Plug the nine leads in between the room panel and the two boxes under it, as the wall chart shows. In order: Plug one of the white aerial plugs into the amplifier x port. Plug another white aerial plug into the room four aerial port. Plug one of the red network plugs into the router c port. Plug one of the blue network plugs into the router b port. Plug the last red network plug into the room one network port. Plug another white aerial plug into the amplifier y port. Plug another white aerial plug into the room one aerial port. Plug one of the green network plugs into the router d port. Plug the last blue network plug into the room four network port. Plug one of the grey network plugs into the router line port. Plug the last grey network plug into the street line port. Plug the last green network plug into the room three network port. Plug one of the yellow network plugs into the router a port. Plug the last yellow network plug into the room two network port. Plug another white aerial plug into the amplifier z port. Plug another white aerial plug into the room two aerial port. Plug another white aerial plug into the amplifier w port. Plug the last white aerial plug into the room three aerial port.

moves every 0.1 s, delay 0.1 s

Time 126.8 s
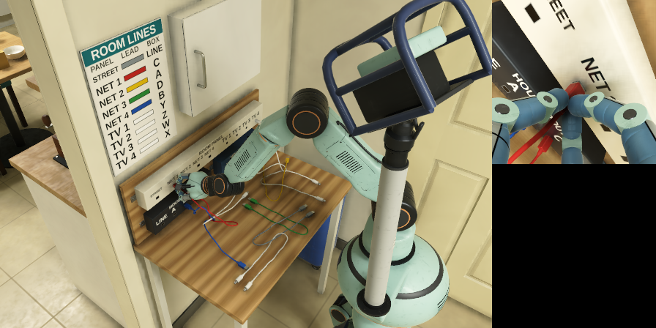C541 R443750512431550551531456584004t500486646i503502644m489504646e539649472

R499501501
hold
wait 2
R499500501t500504498i499499499m507497497
R500500500t500500499i505503501m502500498
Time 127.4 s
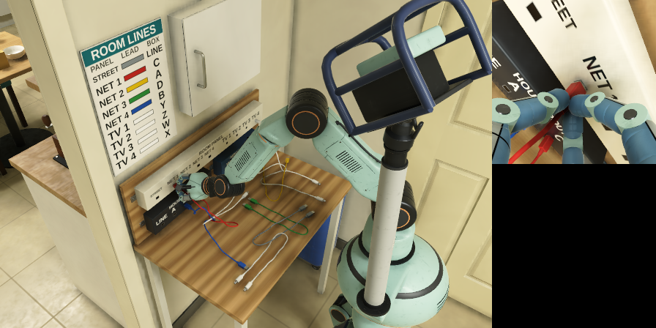C541 R443751511431550552531456584003t500487646i503502644m489505646e539650472

R500501500t500495500i512507502m495504500
R501502500t500493500i513508502m493505500
R501502500t500493501i511506502m493505501
R501502500t500496501i506503501
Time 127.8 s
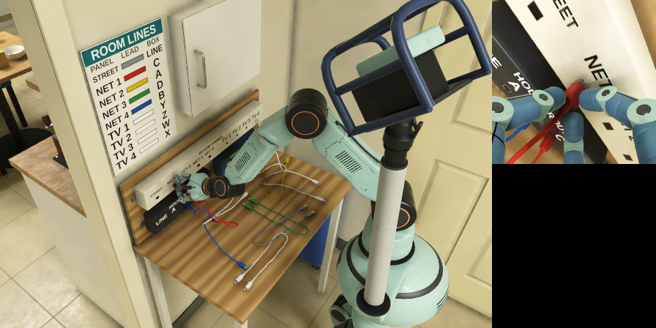C541 R443751511431550552531456584021t500481646i515509646m484509646e539650472

R501502500t500499500m498501500
R501502500
hold
hold
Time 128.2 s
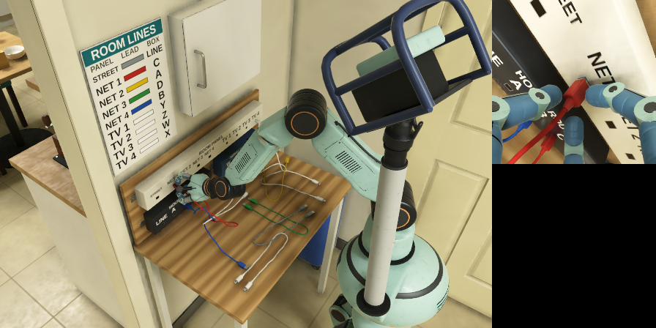C541 R444752511431550552531456584025t500480646i517510647m482510646e538650472

hold
Rt500504500i496498500m504498500
R500500499
Rt500504500i496498500m504498500
Rt500504500i495497500m504498500
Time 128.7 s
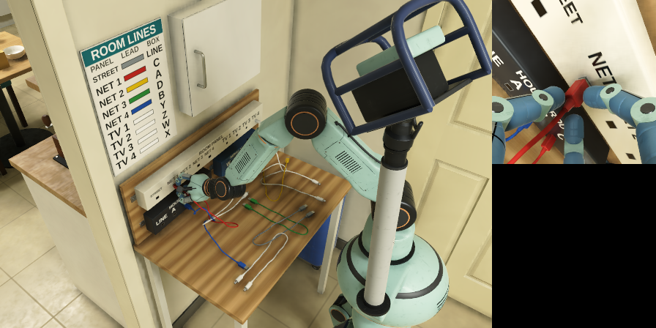C541 R444752511431550552531456584018t500483646i514508647m485508646e538650472

Rt500504500i495497500m504498500
Rt500504500i495497500m504498500
Rt500504500i495497500m504497500
Rt500499500i495497500m504497500
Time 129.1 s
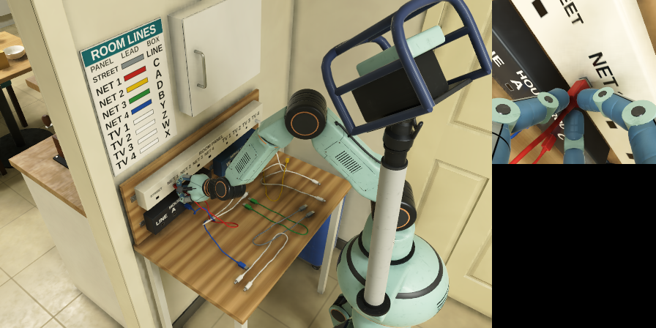C541 R444752511431550552531456584009t500487646i510506647m489506647e538650472

Rt500499500i499499500m504497500
Rt500505498i494497496m506497497
R499500500t500513494i485492489m514492490
Rt500516492i481490487m517491487
Rt500513493i484491489m516491489
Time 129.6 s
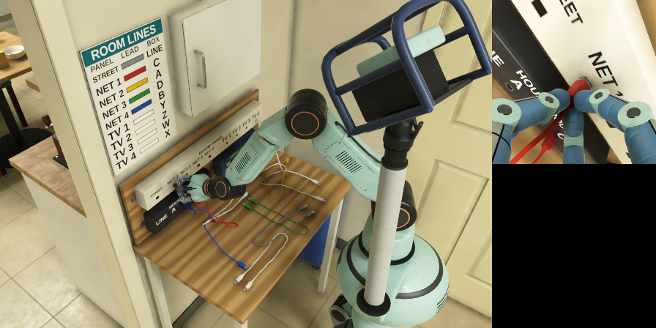C541 R444752511431550552532456584004t500488646i507504646m490505647e538650472

Rt500508496i490494494m511494493
Rt500505498i495497497m507497496
R499500501
R498499502
R497498503
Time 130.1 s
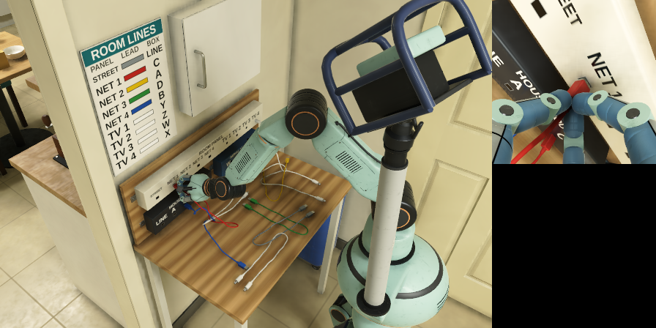C541 R444752511431550552531456584003t500489646i505503645m490505646e539650472

R496498504
R495497505
R493498506
R492498506
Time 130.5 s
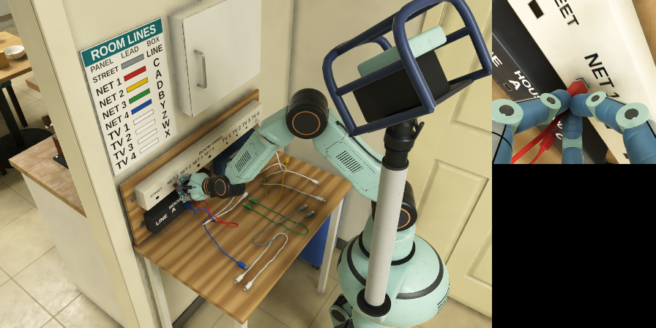C541 R444751512431551552531456584003t500489646i504502644m489504646e539650472

R491498507
R491499507
R493498505
R493497505
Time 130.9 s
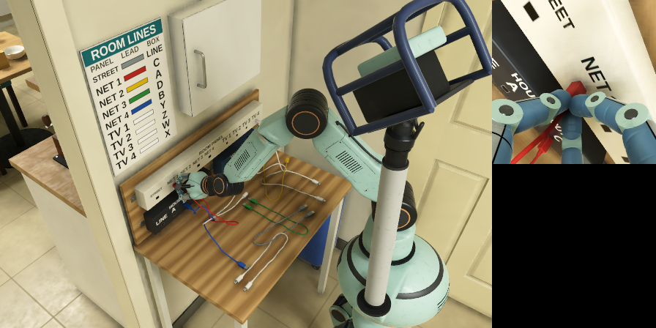C541 R443751512431551551531456585003t500489646i503502644m488504646e539650473

R494498505
R496499503
R498500502
R499500500
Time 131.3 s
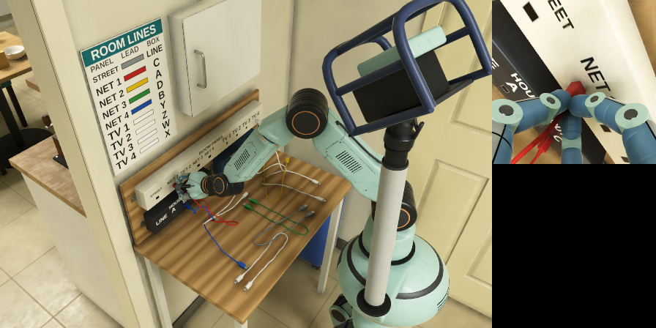C541 R443751512431551552531456584002t500489646i503502644m488504646e539650473

R500500500
R500500500
hold
hold
Rt500503498i499499499m506497497
